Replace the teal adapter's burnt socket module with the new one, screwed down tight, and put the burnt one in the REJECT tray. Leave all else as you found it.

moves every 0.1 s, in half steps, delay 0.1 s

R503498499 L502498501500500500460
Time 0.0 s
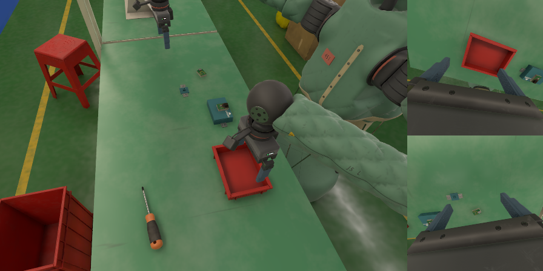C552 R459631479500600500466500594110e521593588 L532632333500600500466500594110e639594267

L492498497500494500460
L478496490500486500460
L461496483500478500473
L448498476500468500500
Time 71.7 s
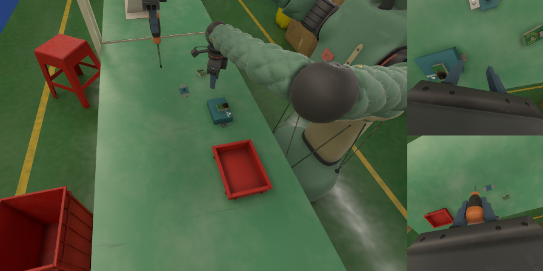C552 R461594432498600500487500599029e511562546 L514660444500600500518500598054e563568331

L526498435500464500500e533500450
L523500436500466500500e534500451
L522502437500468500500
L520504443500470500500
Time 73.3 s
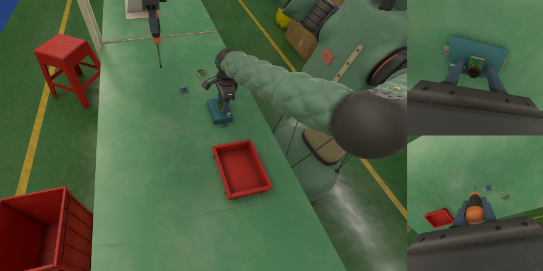C552 R461594432498600500487500599029e511562546 L521670421500600500475500597054e573570315

hold
L503498499500500500460
L503498499500500500460
L501496498500500500460
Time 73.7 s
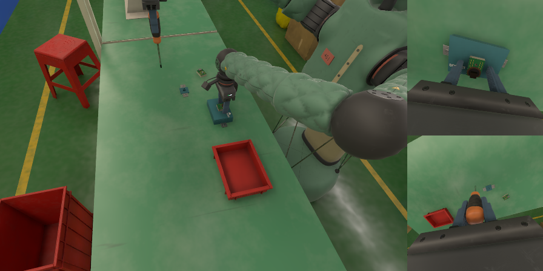C552 R461594432498600500487500599029e511562546 L521670422500600500475500597054e573570315

L501496498500500500460
L503496499500500500490
L503496499500500500490
L503496499500500500490
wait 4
L501488498
L501480498
L503470499
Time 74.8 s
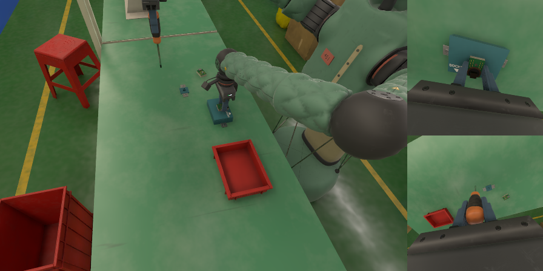C552 R461594432498600500487500599029e511562546 L521670421500600500475500597031e574570315

L503464495499502502500
L505454475500508500500
L510444451500512500500e540490460
L516454421500516500500e558496441
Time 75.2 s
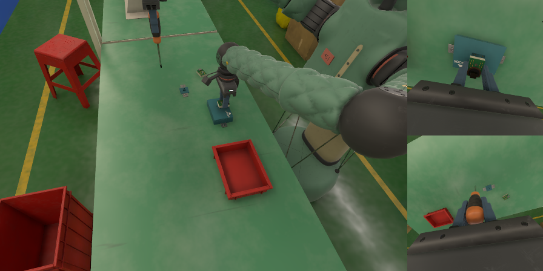C552 R461594432498600500487500599029e511562546 L522661418500600500479500598031e580566310

L520472402500518500500e569510429
L521488393500518500500e571524425
L519494392500518500500e571530430
L519496392500520500500e574528435
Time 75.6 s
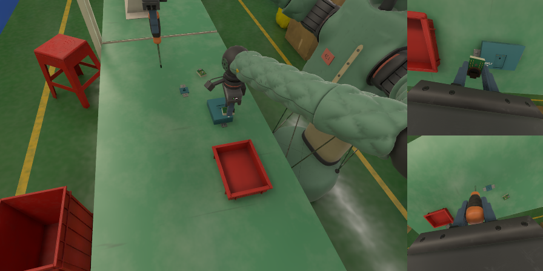C552 R461594432498600500487499599029e511562546 L525656397499600500492500600031e597568294

L519498389498520499500e575532438
L518498393498518499500e572532445
L518500393500518500500e575532448
L519502396500518500500e571534454
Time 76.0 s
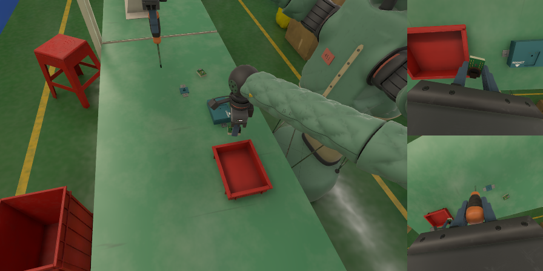C552 R461594432498600500487499599029e511562546 L529656373500600501507499600031e616574281

L517506405497516501500e563530461
L513510429497512501500
L507510459498508499500
L503506482
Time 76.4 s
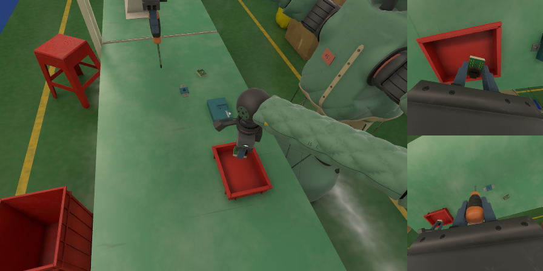C552 R461594432498600500487499599029e511562546 L532658354500600500518500598031e628579274

hold
hold
hold
L503496502
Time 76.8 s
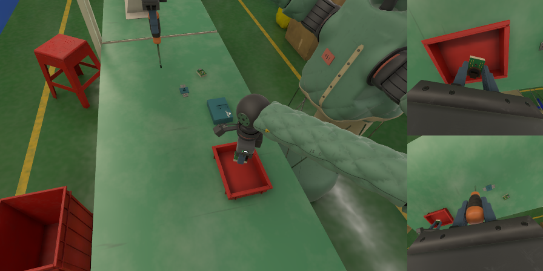C552 R461594432498600500487499599029e511562546 L532659353500600500519500598031e628580274

hold
L502496504
hold
hold
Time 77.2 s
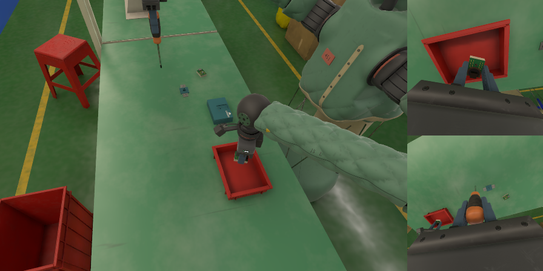C552 R461594432498600500487499599029e511562546 L533659353500600500519500598031e628580274

L501498503
hold
hold
L502520501
L502546501
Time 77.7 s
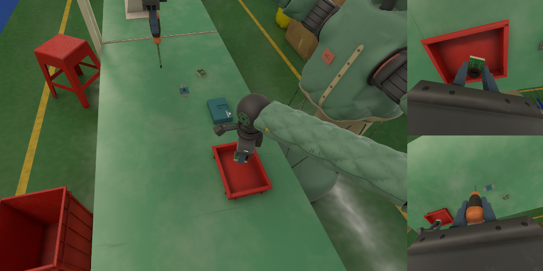C552 R461594432498600500487499599029e511562546 L532661353500600500519500598031e627580274

L502562501e477526501
L501562503501500503500e480524501
L501546503
L502526501500500500515
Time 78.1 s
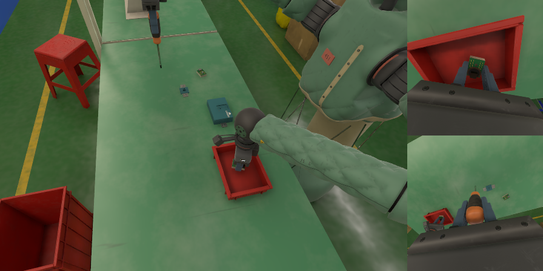C552 R461594432498600500487499599029e511562546 L532674353500600500519500598031e625585274

L502510501
hold
hold
hold
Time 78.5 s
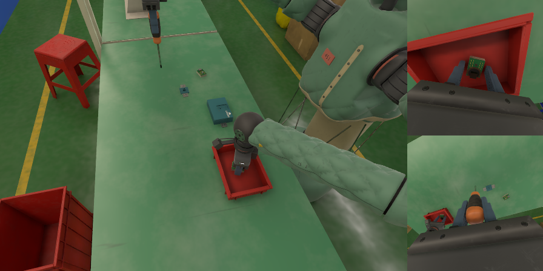C552 R461594432498600500487499599029e511562546 L532676353500600500519500598046e624586274

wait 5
L500470500500500500508
L499442504
L495426525499506502500e486468513
L489426551500512500500e464462524
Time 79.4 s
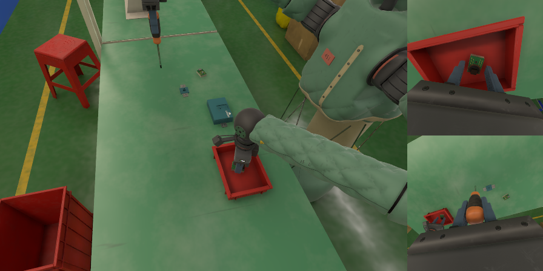C552 R461594432498600500487499599029e511562546 L532670353500600500519500598054e626584274

L483446578498516499500e432468538
L476472598498518499500e412476546
L475488607500518500500e406484552
L476494605502518501500e407488557
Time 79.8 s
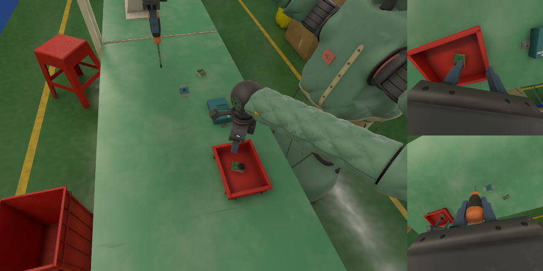C552 R461594432498600500487499599029e511562546 L527659372500600500531500595054e610575283

L476496608500520500500
L476496608500520500500
L475498607502518501500e409500568
L474498604502518501500e415498570
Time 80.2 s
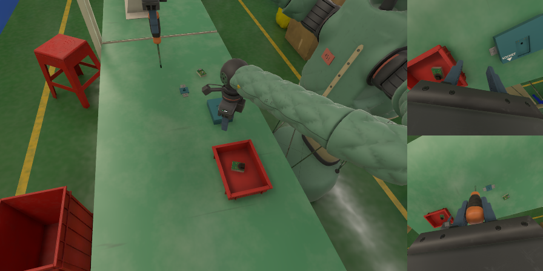C552 R461594432498600500487499599029e511562546 L522658395500600500544500590054e591572297

L476498605500518500500e416500576
L476498605500518500500e418506579
L476496608502518501500e423510580
L476496605502518501500e427512581
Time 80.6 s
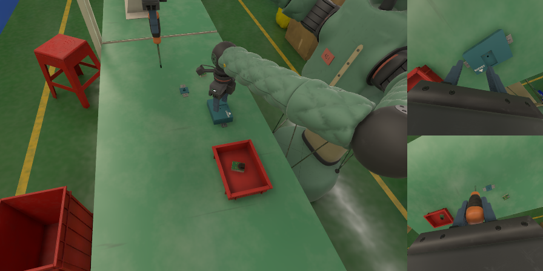C552 R461594432498600500487500599029e511562546 L516658418500600500556500583054e574571314

L475498602502518501500e430514583
L476498605502520501500e432516587
L476496605500520500500e436518589
L476496605500518500500e440522590
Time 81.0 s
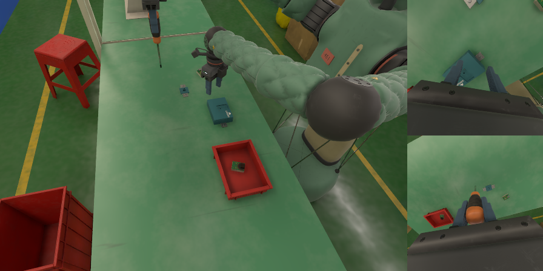C552 R461594432498600500487500599029e511562546 L510658441500600500567500574054e560572333

L476498605501518503500e446520592
L477498603501518503500e451522592
L476500605502518501500e453526596
L477508601502518501500e457532594
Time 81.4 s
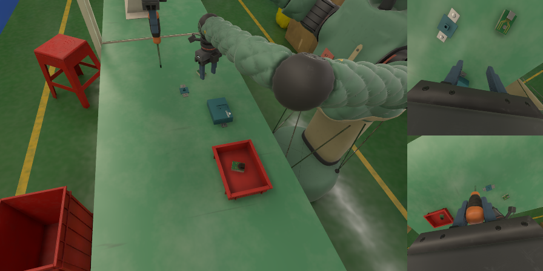C552 R461594432498600500487500599029e511562546 L504658464500600499577500564054e550574353

L477522596502518501500e459540591
L482532582502516501500e465544583
L488532555500512500500
L494528530500508500500
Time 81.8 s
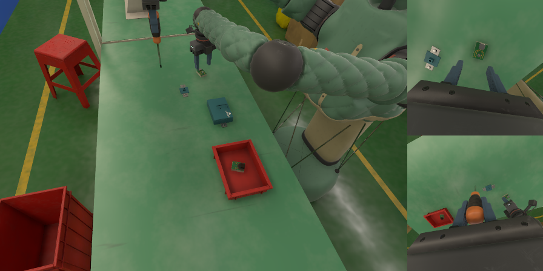C552 R461594432498600500487500599029e511562546 L499664484500600500584500554054e543580370

L499514512501504503500
hold
hold
L501496498
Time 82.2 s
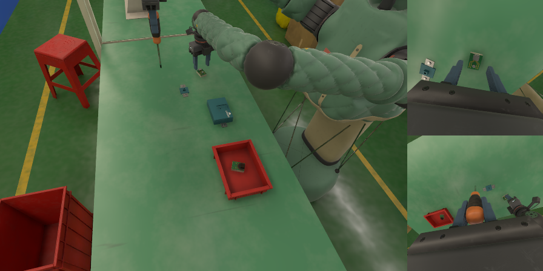C552 R461594432498600500487499599029e511562546 L499668486500600500586501551054e543582372

hold
hold
L502498497
hold
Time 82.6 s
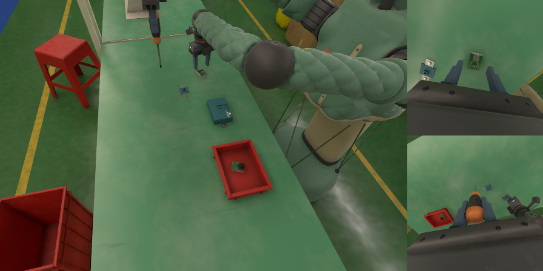C552 R461594432498600500487500599029e511562546 L499668486500600500586501551054e542582372

L502496497
hold
hold
hold
L503520499
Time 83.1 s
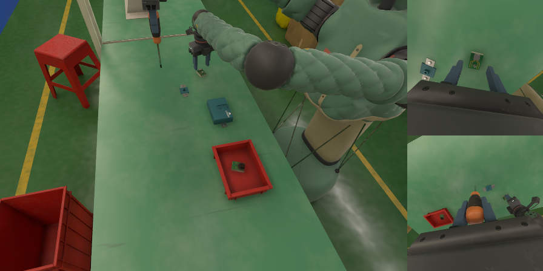C552 R461594432498600500487500599029e511562546 L499668486500600500586501551054e543582372

L503542499
L503542499
L503526499e493526507
L503512499e495516507
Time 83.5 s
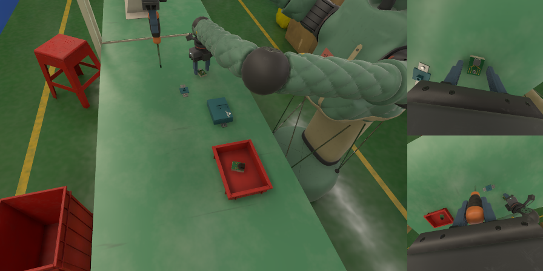C552 R461594432498600500487500599029e511562546 L499675486500600500586500551054e541586372

Le497512505
hold
L501496498500500500460
L501496498500500500460
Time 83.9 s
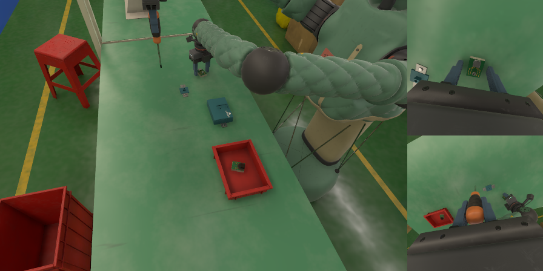C552 R461594432498600500487500599029e511562546 L499676486500600500586501551047e541586372

L503496499500500500460
L503496499500500500490
L503496499500500500490
L503496499500500500490
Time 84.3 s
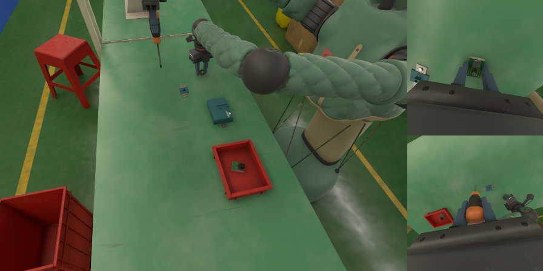C552 R461594432498600500487500599029e511562546 L499676486500600500586500551031e541586373

hold
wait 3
L501480498502504501500
L502462497502510501500
L505450493500520500500
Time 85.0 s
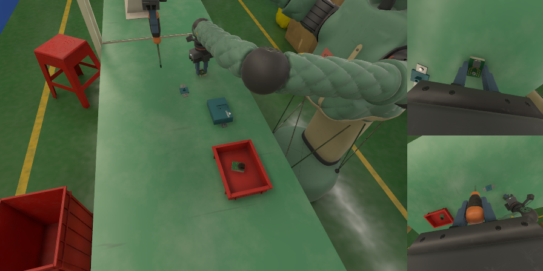C552 R461594432498600500487500599029e511562546 L499674486500600500587500549031e542585371

L508444488500530500500e504490491
L509446480500536500500e506490480
L512452472500538500500e508494471
L515458461500538500500
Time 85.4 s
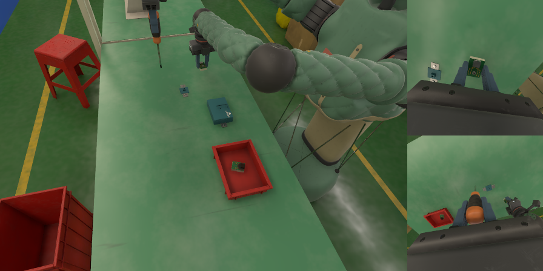C552 R461594432498600500487500599029e511562546 L500663483500600500596500528031e544580366

L517464454500538500500
L519476452498536499500
L521482449498536499500
L520488446500536500500e514510451
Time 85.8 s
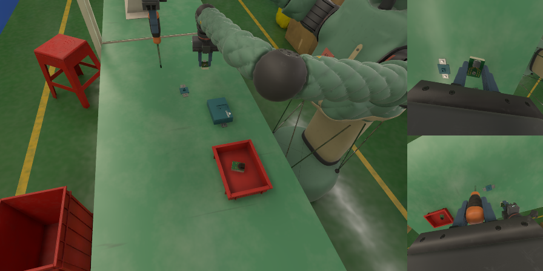C552 R461594432498600500487500599029e511562546 L503657473500600500600500500031e547580355

L520492446500538500500e515510450
L520494446500538500500e515516450
L520496446500536500500e516518448
L522496444500538500500e517520451
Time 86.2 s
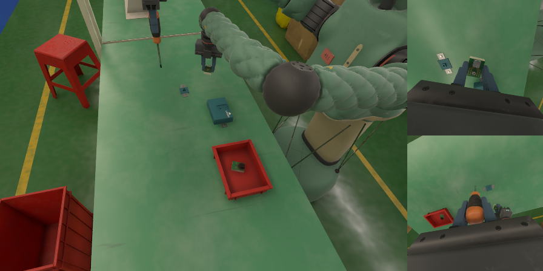C552 R461594432498600500487500599029e511562546 L507656462500600500596500472031e552580343

L522496447500536500500e517518454
L520498446500536500500
L520498446500538500500
L522498444498538499500
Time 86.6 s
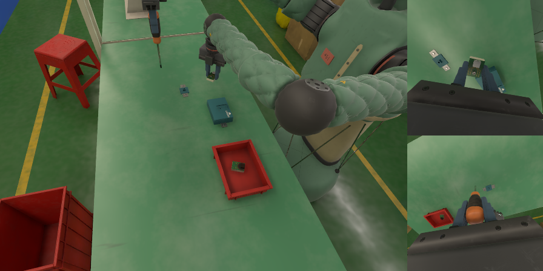C552 R461594432498600500487500599029e511562546 L511656450499600500585501447031e557583332

L522500444498536499500
L522502447500536500500e525516454
L521504449500536500500
L520506446500538500500
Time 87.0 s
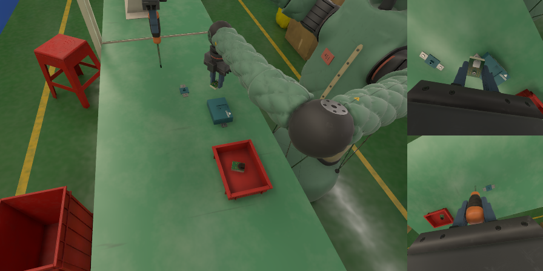C552 R461594432498600500487500599029e511562546 L515657438500600500566500425031e563585321

L520512446500538500500
L519518452500536500500
L517524454500536500500e523528463
L515526461500532500500e519522472
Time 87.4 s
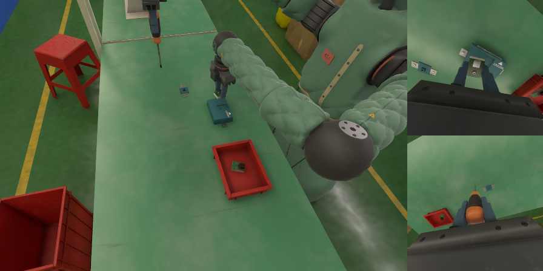C552 R461594432498600500487500599029e511562546 L519660428500600500546500411031e568589314

L512524472500526500500e513526477
L510518482500518500500
L505512489500512500500
L503506495
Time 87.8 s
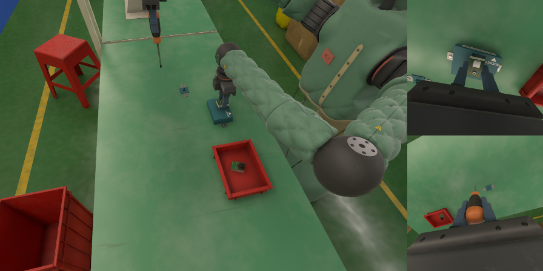C552 R461594432498600500487500599029e511562547 L521666422500600500526500403031e572593308

hold
hold
L501506498
L501514498
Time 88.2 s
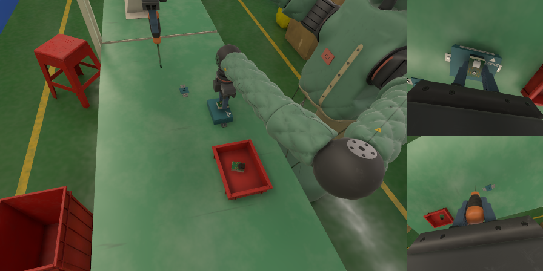C552 R461594432498600500487500599029e511562546 L521667421500600500525500403031e572593308

L503514499
L503508499
L503508499499502502500
L501510498
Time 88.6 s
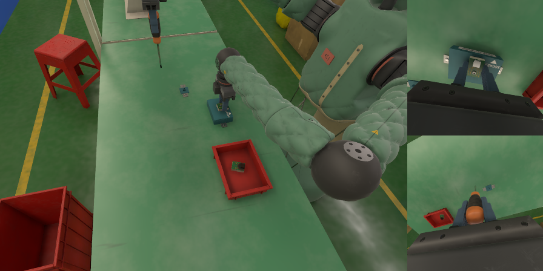C552 R461594432498600500487500599029e511562546 L521669421500600500524500403031e572595308

L501514498500500500500
L501518498
L501520498
L501522498
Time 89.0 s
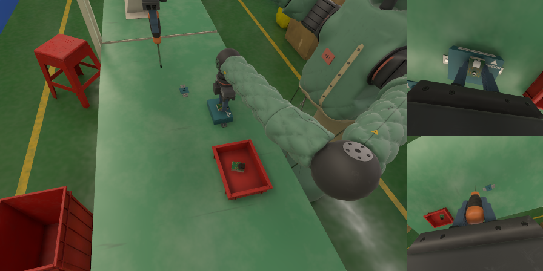C552 R461594432498600500487500599029e511562546 L521670421500600500524500403031e571596308

hold
L501524498
hold
hold
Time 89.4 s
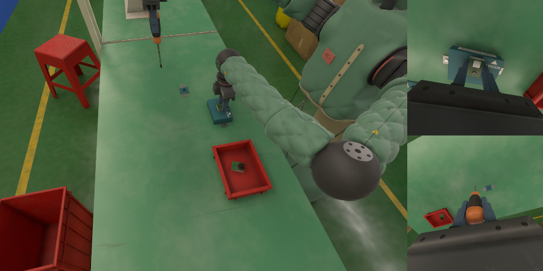C552 R461594432498600500487500599029e511562546 L521670421500600500524500403032e571596308

L501510498
L501500498500500500510
L501498498500500500509e499500502
hold
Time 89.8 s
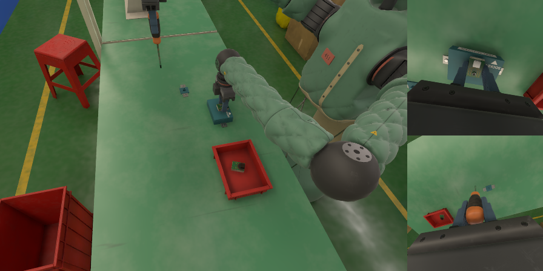C552 R460594432499600500487500599029e511563546 L521671421500600500524500403042e572595308

R506494499500500500500
L503494499
L500484500
L498476499
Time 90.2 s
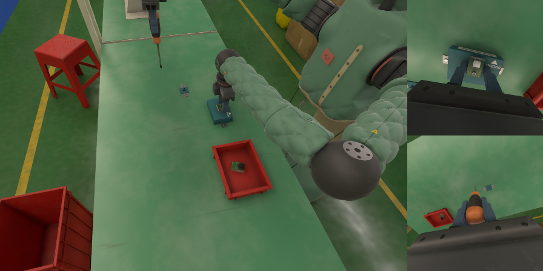C552 R461594432499600500487500599029e511563546 L521669421500600500524500403041e572594308

L498476499
L498482499
hold
hold
